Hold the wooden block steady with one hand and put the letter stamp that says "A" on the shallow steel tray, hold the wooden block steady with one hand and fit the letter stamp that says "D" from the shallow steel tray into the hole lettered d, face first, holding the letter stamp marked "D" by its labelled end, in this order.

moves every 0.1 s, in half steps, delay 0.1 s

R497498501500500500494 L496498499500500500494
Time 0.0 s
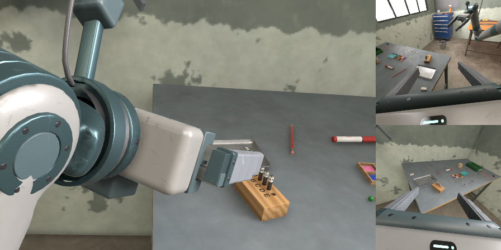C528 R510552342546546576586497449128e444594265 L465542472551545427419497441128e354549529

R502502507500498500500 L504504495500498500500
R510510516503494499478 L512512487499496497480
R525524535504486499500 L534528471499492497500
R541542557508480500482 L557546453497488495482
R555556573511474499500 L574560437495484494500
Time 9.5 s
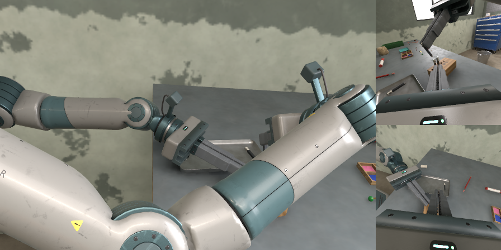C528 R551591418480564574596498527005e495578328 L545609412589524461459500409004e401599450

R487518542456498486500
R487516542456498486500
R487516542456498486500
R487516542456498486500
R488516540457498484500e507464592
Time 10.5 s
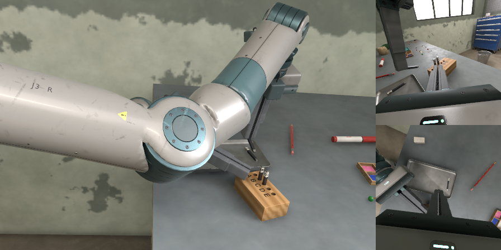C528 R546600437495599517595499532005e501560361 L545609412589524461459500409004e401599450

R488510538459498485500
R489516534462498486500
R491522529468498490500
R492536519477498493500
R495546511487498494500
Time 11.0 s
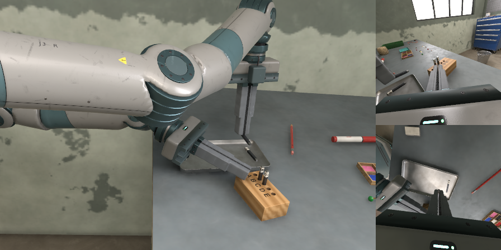C528 R544603445505599486594500533005e495550383 L545609412589524461459500409004e401599450

R497552503
R497552501
R497540501500500500500
R496526501
R496512501
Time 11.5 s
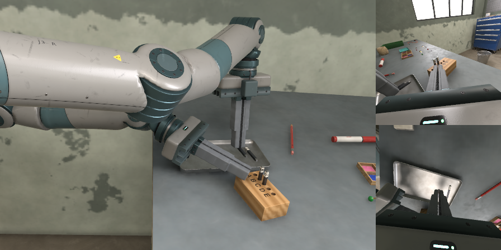C528 R544614446507598481594500534005e492553388 L545609412589524461459500409004e401599450

hold
R498500499
hold
hold
hold
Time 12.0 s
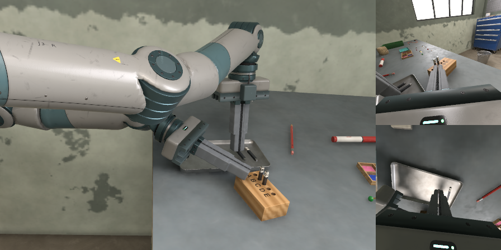C528 R544616447507598481594500534005e492554389 L545609412589524461459500409004e401599450

hold
R496500499
R496504499
R498508499
R498510499
R498510499
R496508499
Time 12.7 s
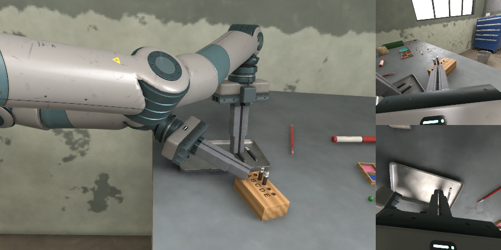C528 R544618447507598481594500534005e492555389 L545609412589524461459500409004e401599450

R498508499
hold
R498502499
hold
R496502499
hold
R498498499
hold
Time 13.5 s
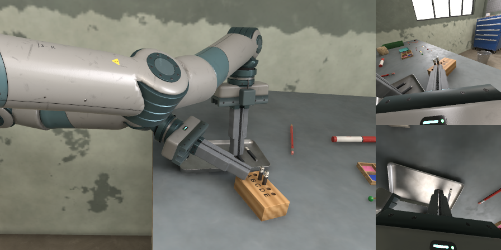C528 R544619447507598481594500534005e491555389 L545609412589524461459500409004e401599450

hold
hold
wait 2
R496498499500500500511
hold
hold
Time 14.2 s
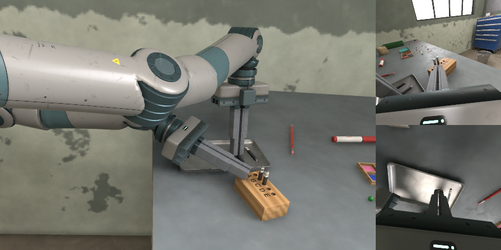C528 R544619447507598481594500534010e491555389 L545609412589524461459500409004e401599450

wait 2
R498494499
R498488499
R499478502502500501500
R503474505506500502500
R514478515515500505500
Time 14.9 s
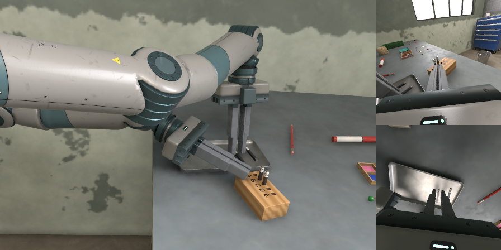C528 R544618447507598481594500534016e492554389 L545609412589524461459500409004e401599450

R524490524525500508500
R529498528530502511500
R527500527530500511500
R521500521523500507500
R512500514515500505500
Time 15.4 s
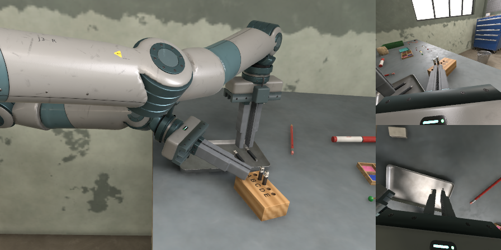C528 R549615451500600497594501534016e492550389 L545609412589524461459500409004e401599450

R504500508510500501500
R501498503
R499498497
R496498499500500500500
hold
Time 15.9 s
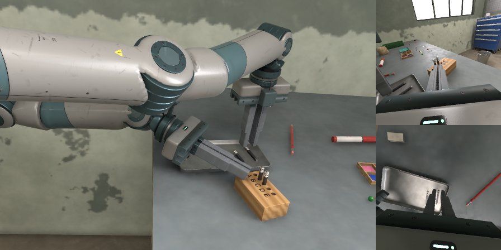C528 R552616453498600505594500534016e493550389 L545609412589524461459500409004e401599450

L495512503
hold
hold
R496500499
R496506499
R496510499
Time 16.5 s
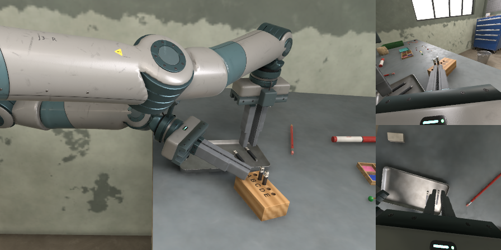C528 R551616453498600505594500534016e493550389 L545609412589524461459500409004e401599450

R498514499
R498514499
R496510499
R497506497
hold
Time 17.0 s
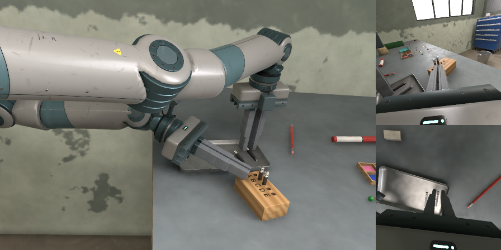C528 R552619454498600505594500534016e492550390 L545609412589524461459500409004e401599450

R497500497
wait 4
R494498498
hold
hold
R495498496
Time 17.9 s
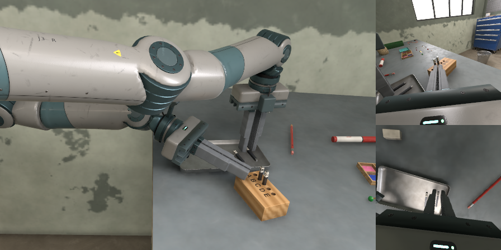C528 R552619454498600505594500534016e492551390 L545609412589524461459500409004e401599450

hold
hold
R496498499500500500484
hold
hold
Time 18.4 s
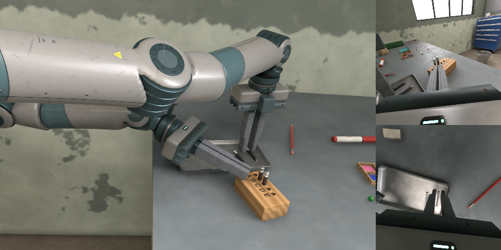C528 R551619453498600505594500534016e492551389 L545609412589524461459500409004e401599450

hold
hold
R496490499
R496480499
R497462497
R495448496502500501500
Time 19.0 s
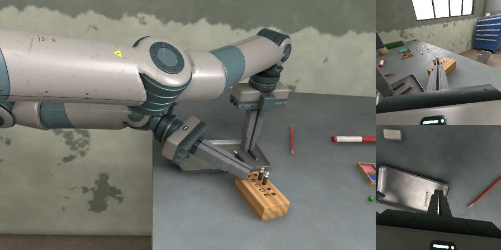C528 R551618453498600505594500534005e492550390 L545609412589524461459500409004e401599450

R495444490508502502500
R495448482517502505500
R497460470529502509500
R497472461536502511500
R498478458542502513500
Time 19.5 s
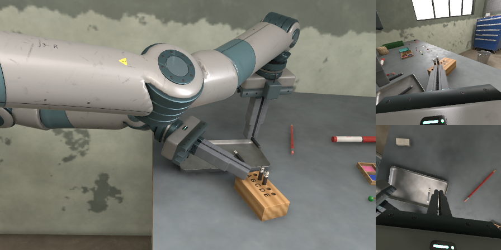C528 R551608451496599513594499533005e497552378 L545609412589524460459500409004e401599450

R499480456544504514500e512560393
R499480456544504514500 L495510503
R499480456544502514500
R500478454544502514500
R500476454545502512500
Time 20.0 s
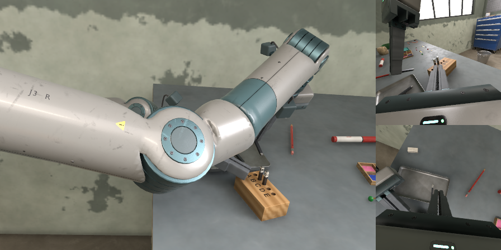C528 R551604441488589544595498530005e500564353 L545609412589524461459500409004e400599450

R500476454545504512500
R500476454545504512500
R500476452544504514500
R502474453544502514500
R502474453545502512500
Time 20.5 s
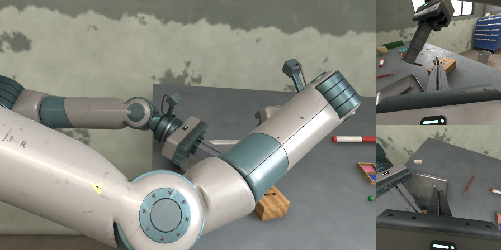C528 R552598430482565574596497526005e496576331 L545609412589524460459500409004e400599450

R500474452545502512500
R501474450543504511500
R501472448542504513500
R501472448544504514500
R503474449545502512500
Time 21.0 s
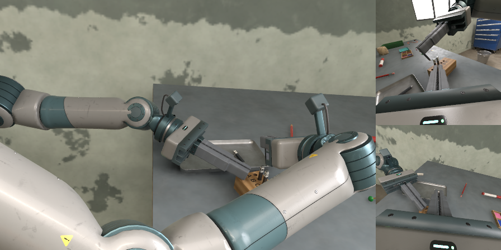C528 R553593420480539590597498523005e491583323 L545609412589524460459500409004e400599450

R501474448545502512500
R503472449543502511500
R503480451539504510500
R502490459533502508500
R498512472523502507500
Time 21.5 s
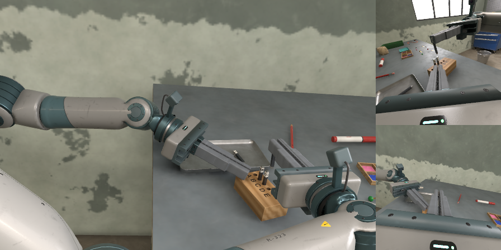C528 R554588408480506598598499520005e486591319 L545609412589524461459500409004e400599450

R498528485513500504500
R497540495506500502500
R498542499
R497536501 L497512501
R498526499
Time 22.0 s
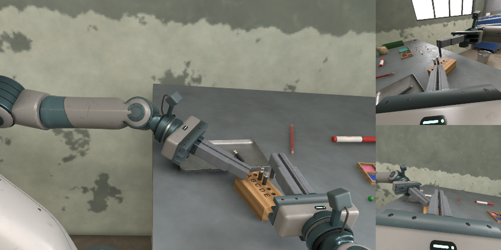C528 R554594404480494598598500520005e484594322 L545609412589524461459500409004e400599450

R496514499
L495510503
hold
L495512503
hold
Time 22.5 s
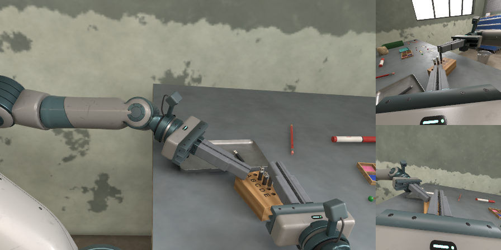C528 R554598404480495598598500520005e484594322 L545609412589524461459500409004e400599450

hold
hold
R499498502 L497512501
hold
R499498502
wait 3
R497498501
R497500501
R499504502
